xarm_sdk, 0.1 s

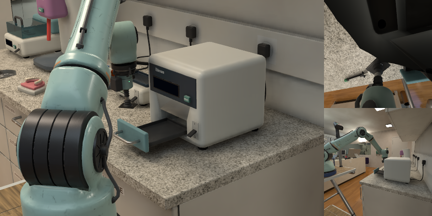R 698 438 81, 3 -2 -100, 0 -100 2, 0. Camera -66 -772 615, 55 75 -36, 80 -60 -3
arm.set_servo_cartesian([697.9, 438.0, 80.6, 179.1, -1.9, -0.1])
arm.set_gripper_position(0)

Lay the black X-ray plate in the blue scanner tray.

arm.set_servo_cartesian([687.4, 422.9, 80.3, 179.6, -0.5, 0.4])
